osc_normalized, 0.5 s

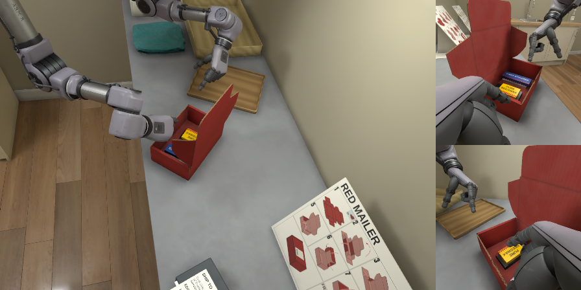R 483 -134 145, -41 40 -82, 77 63 -8, 72, tips 15 -12 123, 26 105 125, 5 44 74, -11 40 66, -27 37 60. L 474 147 138, -46 -38 -80, -70 71 7, 70, tips 15 12 123, 26 -102 125, 5 -44 74, -11 -40 66, -27 -38 59. Base. Camera 891 -690 986, -20 57 -80, 87 48 12

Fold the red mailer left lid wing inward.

[0.089, 0.032, -0.041, -0.081, -0.149, 0.062, -0.49, 0.000, 0.000, 0.000, 0.000, 0.000, 0.000, 0.000, 0.000, 0.000, 0.000, 0.000, 0.000, 0.000, 0.000, 0.000, 0.121, 0.055, 0.018, -0.114, 0.337, 0.441, -0.45, 0.000, 0.000, 0.000, 0.000, 0.000, 0.000, 0.000, 0.000, 0.000, 0.000, 0.000, 0.000, 0.000, 0.000, 0.000, 0.000, 0.000, 0.000]
